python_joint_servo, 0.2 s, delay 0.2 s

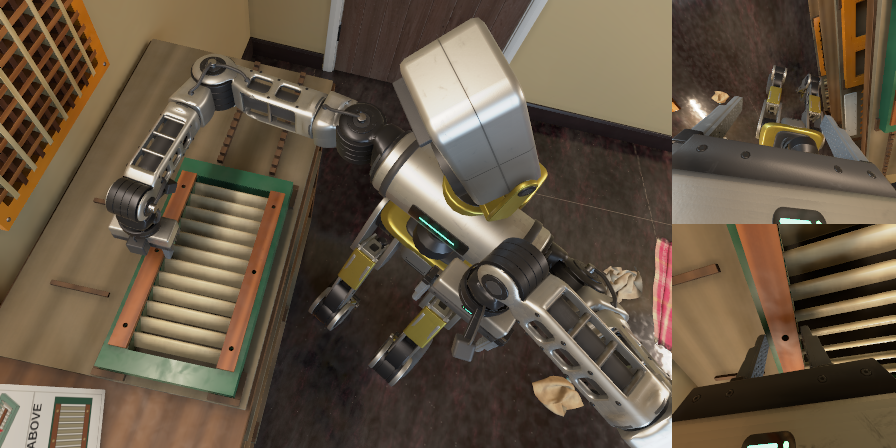R joints 78 74 -79 98 -96 90 -7, 426 -417 73, 3 -4 -100, -50 86 -5, 46. L joints 128 37 -78 130 -44 95 -82, 216 103 285, 0 0 -100, 0 -100 0, 110. Torso joints 366. Base. Camera 527 28 950, -41 -22 -89, -65 75 12
right.servo_j([1.370, 1.297, -1.387, 1.710, -1.677, 1.563, -0.120])
right.gripper.move(0.046)
left.servo_j([2.230, 0.653, -1.363, 2.276, -0.775, 1.657, -1.423])
left.gripper.move(0.110)
torso.move(0.366)
base.move(0.000, 0.000, 0.000)

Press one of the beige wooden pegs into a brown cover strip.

right.servo_j([1.433, 1.375, -1.332, 1.762, -1.630, 1.671, -0.151])
left.servo_j([2.231, 0.652, -1.362, 2.276, -0.774, 1.657, -1.422])
